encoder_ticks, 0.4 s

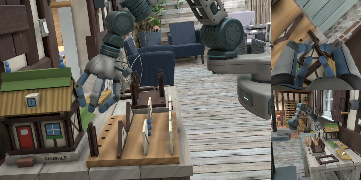R joints 15 -46 24 103 6 29 25, 662 184 180, 39 13 -91, 92 2 40, 38, tips 0 -29 157, 29 0 158, 0 28 157, -29 0 157. Torso joints 586. Base. Camera 459 1105 460, 7 -96 -25, -99 -5 -10
2223,1523,2324,3217,2111,2377,2327,38,0,-29,157,29,0,158,0,28,157,-29,0,157,586,0,0,2048

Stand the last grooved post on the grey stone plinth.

2195,1532,2366,3202,2118,2339,2404,38,0,-28,157,29,0,157,0,29,157,-29,0,157,586,0,0,2048
